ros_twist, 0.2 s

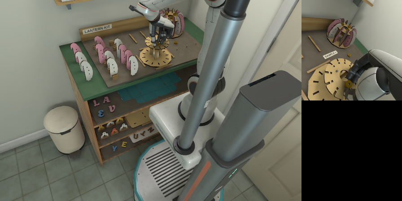R 535 -65 1010, -1 0 -100, 34 -94 -1, 26, tips 21 43 177, 33 90 178, 9 90 178, -14 57 91, -30 54 82. Base. Camera -336 526 1699, 55 -37 -75, -49 -87 7

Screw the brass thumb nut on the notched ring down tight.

twist: {linear: {x: -0.004, y: 0.000, z: -0.003}, angular: {x: 0.03, y: 0.01, z: 1.66}}
gripper: {position: 0.026}
thumb: {thumb_x: 0.000, thumb_y: 0.000, thumb_z: 0.000}
index: {index_x: 0.000, index_y: 0.000, index_z: 0.000}
middle: {middle_x: 0.000, middle_y: 0.000, middle_z: 0.000}
ring: {ring_x: -0.002, ring_y: 0.000, ring_z: 0.007}
little: {little_x: 0.000, little_y: 0.000, little_z: 0.000}
cmd_vel: {linear: {x: 0.000, y: 0.000}, angular: {z: 0.00}}
